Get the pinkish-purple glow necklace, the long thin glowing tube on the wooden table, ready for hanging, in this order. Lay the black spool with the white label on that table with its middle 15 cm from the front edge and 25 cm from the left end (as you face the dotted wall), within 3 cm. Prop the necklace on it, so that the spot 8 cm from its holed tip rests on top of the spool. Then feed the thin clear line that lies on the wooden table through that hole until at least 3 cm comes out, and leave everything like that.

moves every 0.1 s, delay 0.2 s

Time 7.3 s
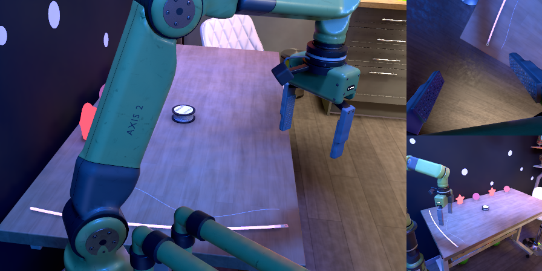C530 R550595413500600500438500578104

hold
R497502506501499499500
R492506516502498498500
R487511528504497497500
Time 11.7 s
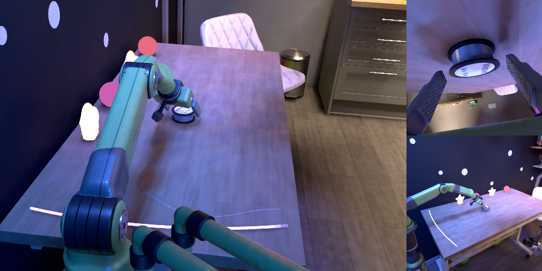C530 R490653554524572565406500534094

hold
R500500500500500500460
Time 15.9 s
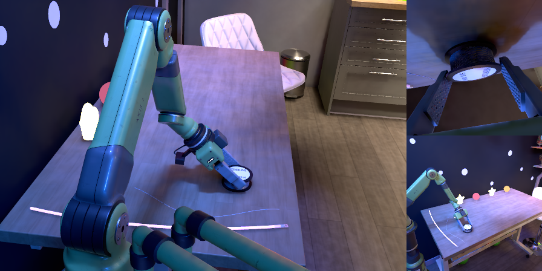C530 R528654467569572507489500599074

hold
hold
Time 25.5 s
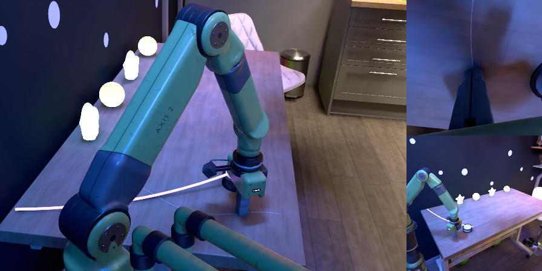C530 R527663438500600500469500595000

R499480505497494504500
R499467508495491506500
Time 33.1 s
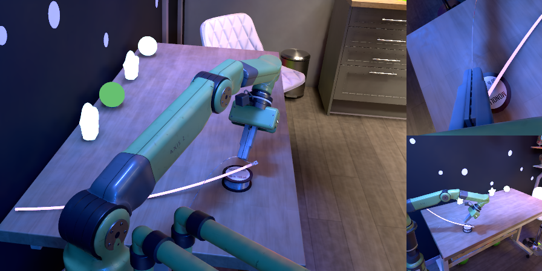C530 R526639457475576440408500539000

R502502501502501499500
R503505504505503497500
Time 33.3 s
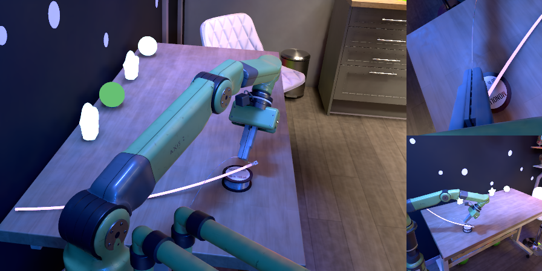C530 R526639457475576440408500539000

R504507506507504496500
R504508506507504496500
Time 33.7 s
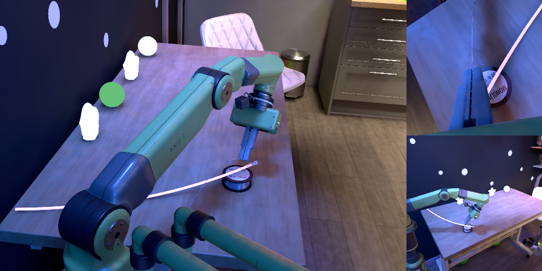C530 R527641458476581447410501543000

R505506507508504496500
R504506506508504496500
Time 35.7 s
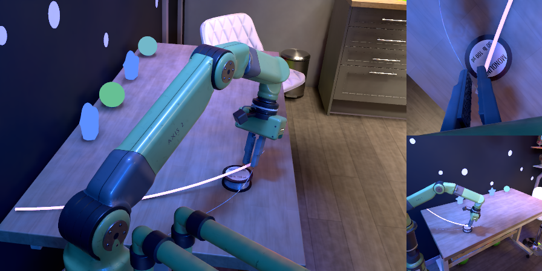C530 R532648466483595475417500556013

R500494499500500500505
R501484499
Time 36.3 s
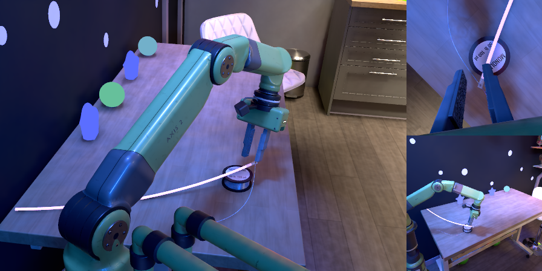C530 R534638464486597479418500558030

R511473486510505493508
R509481489507504494500
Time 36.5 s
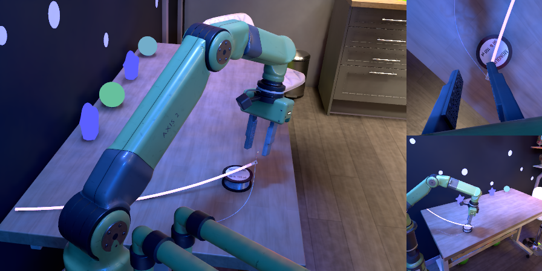C530 R536631461490599487421500561041

R506489493504503496500
R502495497
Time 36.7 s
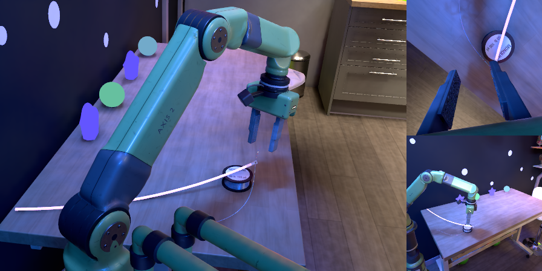C530 R538627458494600493423500563045

hold
hold
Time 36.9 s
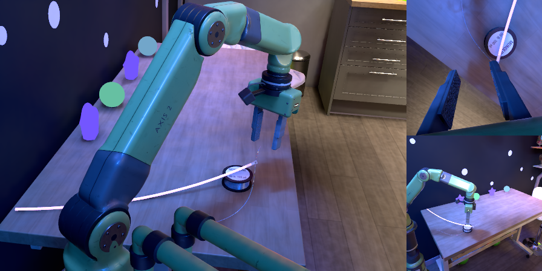C530 R539626457496600495424500564045

hold
hold
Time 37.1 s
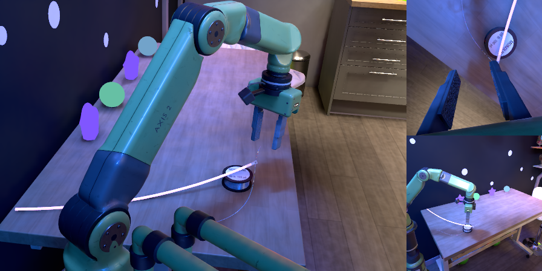C530 R539626457496600495424500564045

hold
hold
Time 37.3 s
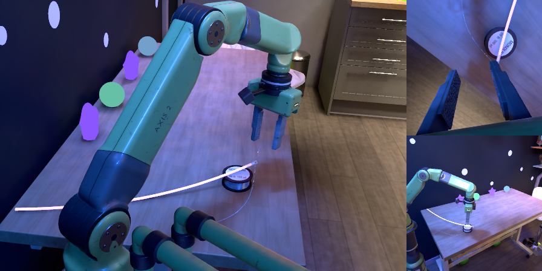C530 R539626457496600495424500564045

hold
hold
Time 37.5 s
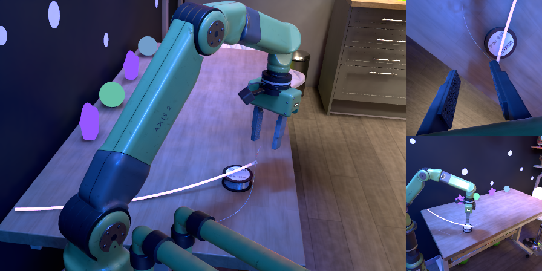C530 R539626457496600494424500564045

hold
hold
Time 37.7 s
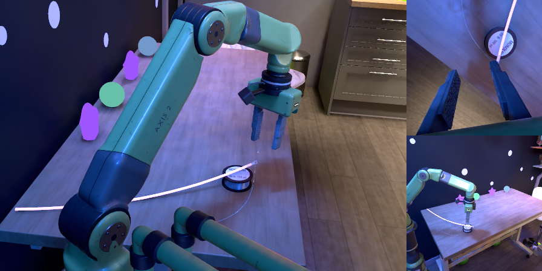C530 R539626457496600494424500564045

hold
hold
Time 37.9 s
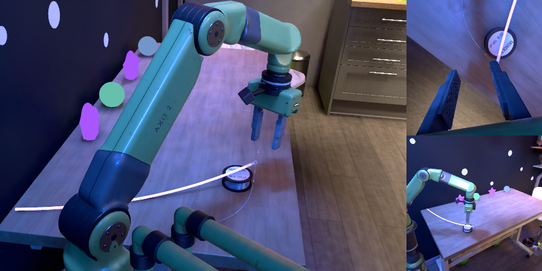C530 R539626457496600494424500564045

hold
hold
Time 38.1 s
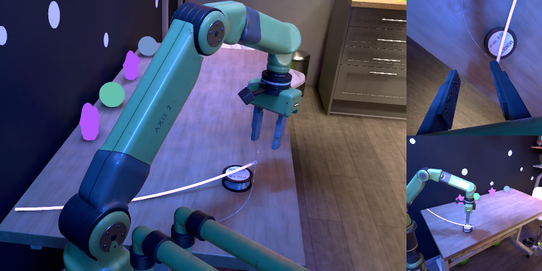C530 R539626457496600494424500564045

hold
hold
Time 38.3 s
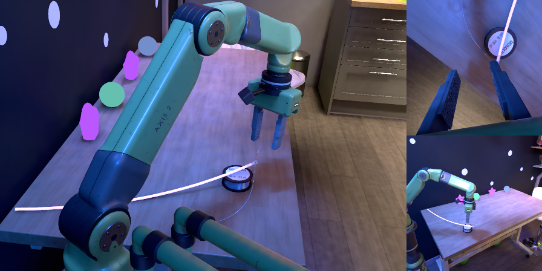C530 R539626457496600494424500564045

done
